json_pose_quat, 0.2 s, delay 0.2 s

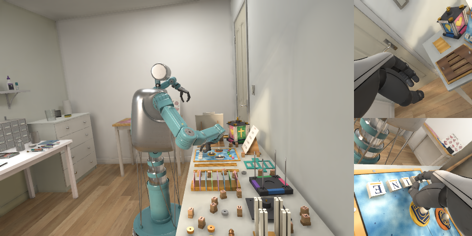R 339 -222 10, -1 7 -100, -18 98 7, 0, tips 33 78 95, 30 122 115, 5 40 64. L 359 399 334, 0 0 -100, -99 17 0, 20, tips 15 -29 124, 21 -64 125, 4 -64 125. Base. Camera -99 -1496 507, 19 97 -17, 98 -20 -8
{"right": {"position": [0.339, -0.222, 0.010], "rotation": [0.002, 0.090, -0.995, -0.035], "gripper": 0.000, "thumb": [0.033, 0.078, 0.095], "index": [0.030, 0.122, 0.115], "middle": [0.005, 0.040, 0.064]}, "left": {"position": [0.359, 0.399, 0.334], "rotation": [0.001, -0.643, 0.765, 0.002], "gripper": 0.020, "thumb": [0.015, -0.029, 0.124], "index": [0.021, -0.064, 0.125], "middle": [0.004, -0.064, 0.125]}, "base": [0.000, 0.000, 0.000]}

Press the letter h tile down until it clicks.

{"right": {"position": [0.339, -0.207, 0.037], "rotation": [-0.003, 0.090, -0.996, 0.009], "index": [0.027, 0.100, 0.124], "middle": [0.005, 0.041, 0.064]}, "left": {"position": [0.360, 0.399, 0.333], "index": [0.022, -0.064, 0.125], "middle": [0.004, -0.065, 0.125]}}
